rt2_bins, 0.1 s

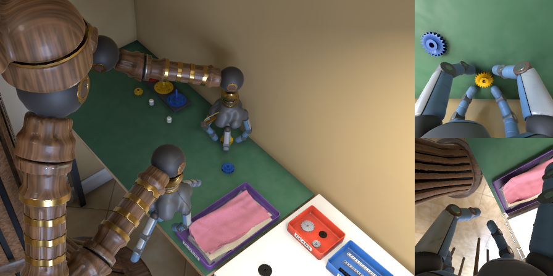R 299 -214 974, -1 5 -100, 54 -84 -5, 28, tips 0 -24 179, 146 0 157, 0 24 179, -146 0 158. L 656 138 798, 0 0 -100, -88 47 0, 60, tips 0 40 179, 40 0 179, 0 -40 179, -39 0 179. Base. Camera 21 -1018 2297, 29 59 -75, 91 -41 3

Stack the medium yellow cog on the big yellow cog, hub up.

0 128 128 128 128 128 128 218 128 128 128 128 128 128 128 128 128 128 128 128 128 128 128 128 128 128 180 128 126 128 126 128 128 128 130 128 130 128 128 128 128 128
